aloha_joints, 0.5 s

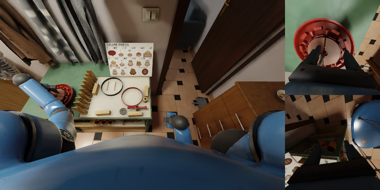R joints -10 -35 144 0 -89 -76, 286 -178 57, 34 6 -94, -94 7 -33, 74. L joints 52 40 69 0 -105 35, 441 684 110, 5 6 -100, -100 4 -5, 74. Torso joints 612. Base. Head 0 61. Camera 96 1 760, 49 0 -87, 0 -100 0
[0.914, 0.702, 1.207, 0.002, -1.832, 0.614, 0.79, -0.172, -0.617, 2.519, 0.005, -1.554, -1.334, 0.78, 0.612, 0.000, 0.000, 0.000, 0.001, 1.060]

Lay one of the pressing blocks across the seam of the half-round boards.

[0.829, 0.428, 1.877, 0.141, -1.924, 0.336, 0.51, -0.171, -0.617, 2.519, 0.005, -1.554, -1.335, 0.78, 0.612, 0.000, 0.000, 0.000, 0.000, 1.060]
